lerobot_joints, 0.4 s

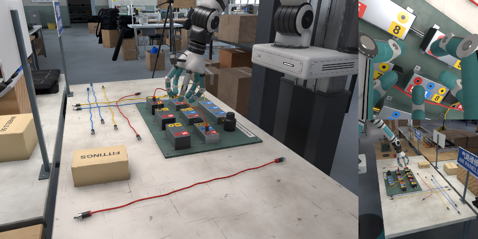R joints -14 22 122 -20 23 146, 558 91 145, 28 -7 -96, -40 -91 -5, 56, tips 0 -36 146, 34 -11 146, 21 29 147, -21 29 146, -34 -11 146. Torso joints 728. Base. Camera 873 943 437, -31 -87 -39, -94 34 0
{"j1.pos": -14.0, "j2.pos": 21.9, "j3.pos": 121.6, "j4.pos": -19.8, "j5.pos": 22.8, "j6.pos": 145.5, "grip.pos": 35, "thumb_x.pos": 0.0, "thumb_y.pos": -35.7, "thumb_z.pos": 146.2, "index_x.pos": 34.3, "index_y.pos": -10.7, "index_z.pos": 146.5, "middle_x.pos": 21.1, "middle_y.pos": 29.0, "middle_z.pos": 146.7, "ring_x.pos": -21.1, "ring_y.pos": 29.4, "ring_z.pos": 146.3, "little_x.pos": -34.3, "little_y.pos": -10.7, "little_z.pos": 146.3, "t1.pos": 728.2, "forward.pos": 0.0, "left.pos": 0.0, "turn_left.pos": 0.0}

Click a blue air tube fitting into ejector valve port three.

{"j1.pos": -1.2, "j2.pos": 26.7, "j3.pos": 115.6, "j4.pos": -10.8, "j5.pos": 14.6, "j6.pos": 143.6, "grip.pos": 35, "thumb_x.pos": 0.0, "thumb_y.pos": -35.8, "thumb_z.pos": 146.2, "index_x.pos": 34.4, "index_y.pos": -10.6, "index_z.pos": 146.4, "middle_x.pos": 21.4, "middle_y.pos": 29.3, "middle_z.pos": 145.9, "ring_x.pos": -21.2, "ring_y.pos": 29.9, "ring_z.pos": 146.1, "little_x.pos": -34.4, "little_y.pos": -10.6, "little_z.pos": 146.3, "t1.pos": 728.2, "forward.pos": 0.1, "left.pos": 0.0, "turn_left.pos": 0.0}
